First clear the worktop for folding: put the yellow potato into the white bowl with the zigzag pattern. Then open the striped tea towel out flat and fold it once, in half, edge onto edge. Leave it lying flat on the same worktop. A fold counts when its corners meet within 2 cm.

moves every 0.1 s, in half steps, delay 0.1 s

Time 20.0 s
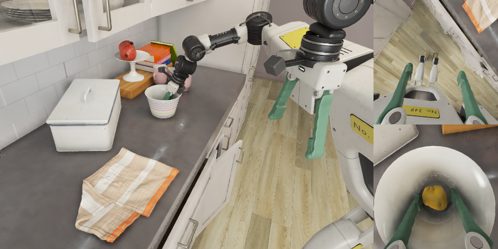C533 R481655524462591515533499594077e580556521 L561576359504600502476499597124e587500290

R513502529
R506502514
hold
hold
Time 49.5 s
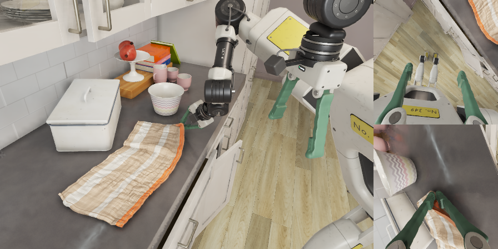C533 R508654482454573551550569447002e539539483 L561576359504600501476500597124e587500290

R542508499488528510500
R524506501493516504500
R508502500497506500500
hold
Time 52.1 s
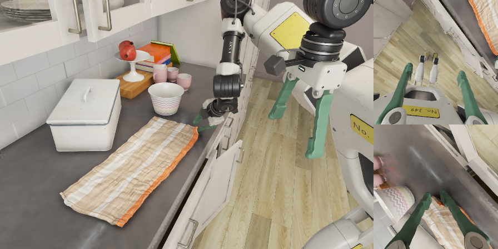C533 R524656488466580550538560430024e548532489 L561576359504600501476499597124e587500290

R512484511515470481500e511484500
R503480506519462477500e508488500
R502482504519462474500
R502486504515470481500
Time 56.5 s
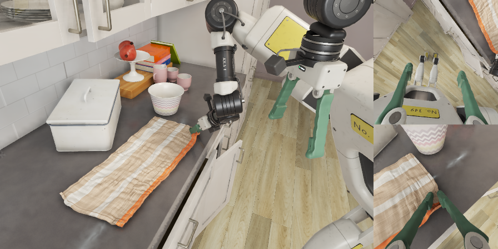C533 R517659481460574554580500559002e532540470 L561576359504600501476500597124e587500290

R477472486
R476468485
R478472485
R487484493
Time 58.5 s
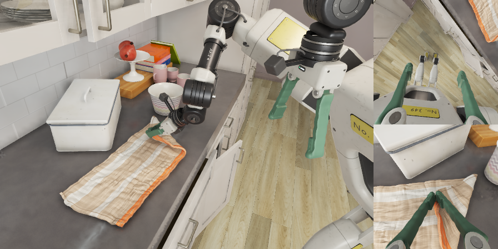C533 R468647454434566535536487592002e533544475 L561576359504600501476499597124e587500290

R442498433530454492500e490534502
R450498430530452492500e487540502
R462500430531454494500e489532495
R473502433530456495500e487522488
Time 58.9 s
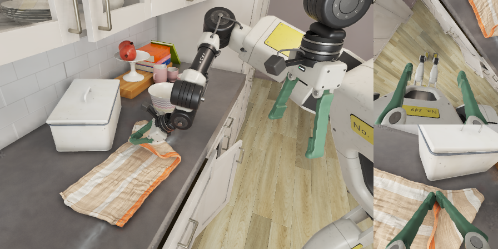C533 R456647440427563526503465594002e529551473 L561576359504600501476500597124e587500290

R484502435528460497500e488520486
R493502446521468498500e490516490
R498504470513482498500
R500500489
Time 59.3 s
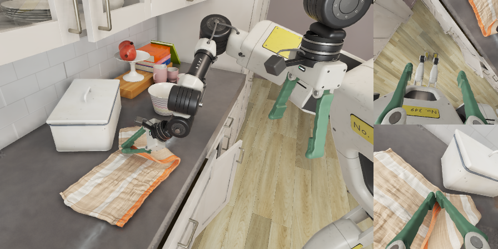C533 R453648427423561518478448582001e527554470 L561576359504600501476500597124e587500290

hold
hold
R500500500499500501500
R501500499500498500500
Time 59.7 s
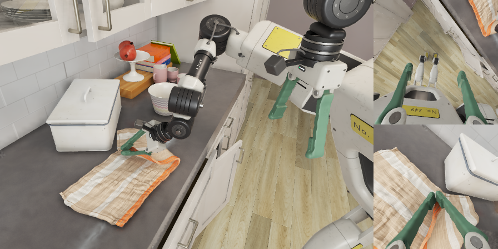C533 R453648427423561518478448582001e527553470 L561576359504600501476500597124e587500290

R514500486510484498500e505514518
R526498470521470498500e505516518
R535498464527462498500
R537498458528458499500
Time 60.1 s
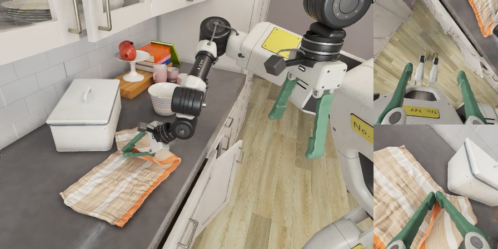C533 R458647422421560511463439570001e528555472 L561576359504600501476500597124e587500290

R538498451528458499500
R536498445528460499500e494502494
R530500448527464501500e493514496
R526500458523472502500e493510487
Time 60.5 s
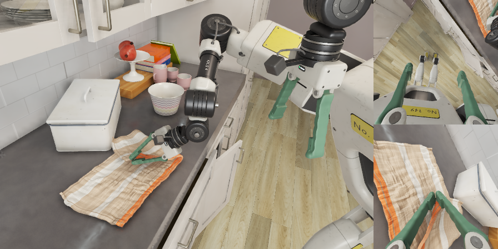C533 R465647412419559501448428545001e528555471 L561576359504600501476499597124e587500290

R515498473513484501500e494504489
Re497500494
hold
hold
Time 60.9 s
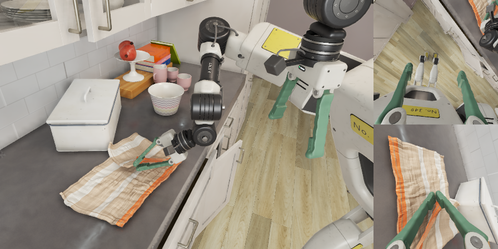C533 R468647407419559498444424533001e527555469 L561576359504600501476500597124e587500290

hold
hold
R492504479507490501500e494512497
R486508456517480502500e491522486
R483510445521476504500e485520475
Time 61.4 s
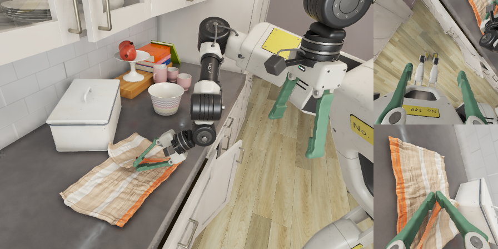C533 R467648405419558496443423528001e526557468 L562576359504600501476500597124e587500290

R479508441521474504500e487508471
R480512440521474504500e487520476
R479512441521474504500e488524480
R480512440520474505500e488520478
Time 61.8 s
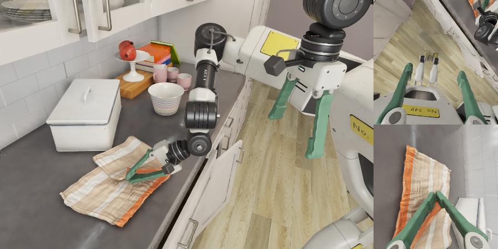C533 R462650392418557491442418504001e523561462 L561576359504600501476500597124e587500290

R484514441520474505500e490522479
R489514439519476507500e491534480
R494516442517478505500e494550489
R499514449514482505500e496556496
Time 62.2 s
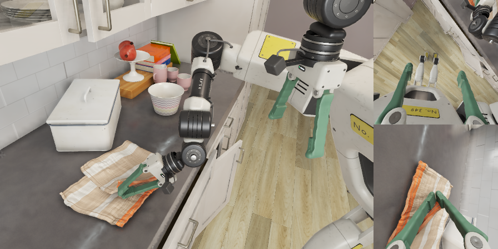C533 R459653379418556485447417481001e521569457 L561576359504600501476500597124e587500290

R499510460511486505500e500552497
R501506476e500532500
Re500512506
R500498500499498501500
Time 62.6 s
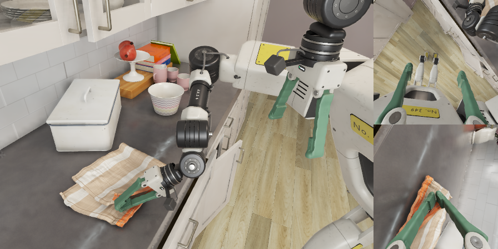C533 R459655372418555482451418472001e520576457 L561576359504600501476500597124e587500290

hold
hold
hold
hold
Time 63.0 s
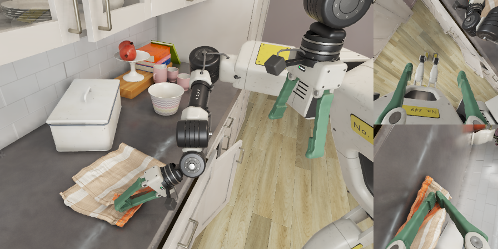C533 R459655372418554481452417472001e521576457 L561576359504600501476500597124e587500290

R505498486500496500500
R509498473500490500500e500502497
R511498466500488500500e500506500
R511500469501488499500e500508500
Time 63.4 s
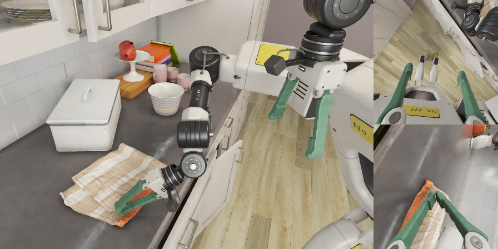C533 R461655367420554476453417468001e521576457 L561576359504600501476500597124e587500290

R511498469500488500500e500504500
R509502473500488500500e502508504
R505500483
hold
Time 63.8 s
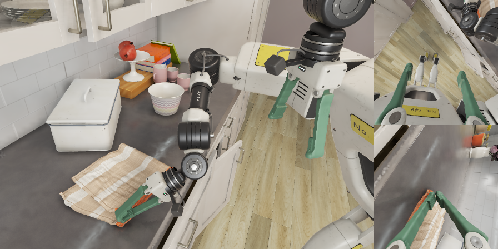C533 R462655362421555471455418465001e521578457 L561576359504600501476500597124e587500290

R501500499500498500500
hold
hold
R500490503490508496531
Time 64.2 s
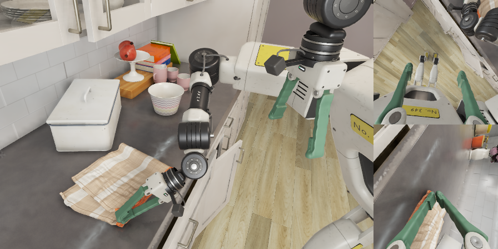C533 R462655362422555471456418465001e521577457 L561576359504600501476499597124e587500290

R500480503477516489500e502494507
R502474504467524485500e502488504
R500472506463528484500e502494507
R497478509461530485500e502492504
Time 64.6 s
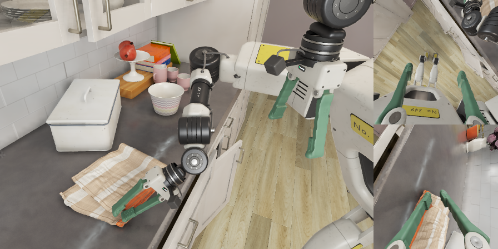C533 R463649363422556471444417491032e521576459 L561576359504600501476499597124e587500290

R495490511460532487500e501496501
R492492512460534487500e498488496
R492496514461534485500e499498501
R490494513460534487500e501504501
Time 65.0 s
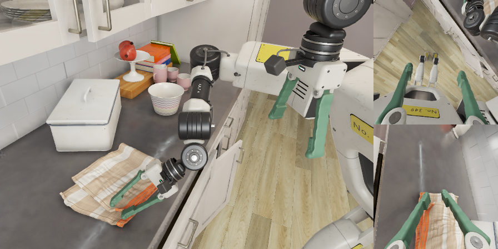C533 R461647365421556474438427529032e521575459 L561576359504600501476500597124e587500290

R492498514460534487500e500498500
R493494513460532487500e501494501
R493494513460532487500e501488499
R493496513461534485500
